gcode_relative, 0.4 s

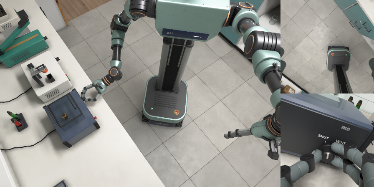R 421 -519 53, 66 -69 -29, -60 -72 35, 12, tips 0 -16 145, 12 14 146, -12 13 146. L 659 237 503, -1 0 -100, 0 -100 0, 126, tips 0 75 145, 12 -74 147, -12 -74 147. Camera 885 -102 1213, -42 -7 -90, -16 99 0

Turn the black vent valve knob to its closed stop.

T1 G91 G1 X-0.1 Y0.3 Z0.0 A-9.7 B9.4 C-0.7 S0.0
T2 G91 G1 X0.4 Y0.1 Z0.1
